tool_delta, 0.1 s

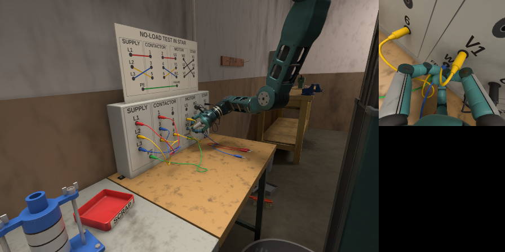R -5 270 902, -78 55 30, 33 -4 94, 8, tips 0 -11 139, -10 -5 125, -12 7 140. Base. Camera 381, -1 27 96, 100 4 0

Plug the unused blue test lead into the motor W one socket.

R502503501500500500492t500504493i514508507m510494489 B500500500
